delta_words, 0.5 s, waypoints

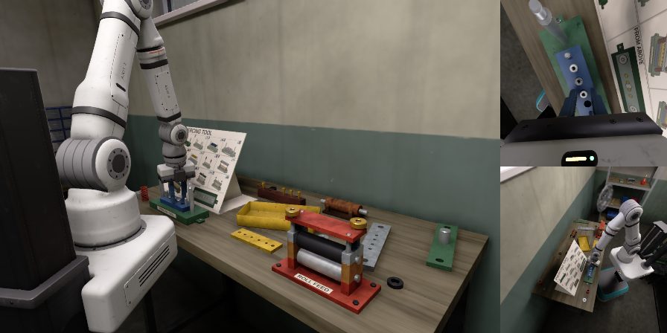R -257 349 974, -7 99 12, 87 0 49, 27. Base. Camera 402, -1 25 97, 100 5 0

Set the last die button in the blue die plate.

R right 1 up 17 away 7 tipaway 0 B501500500
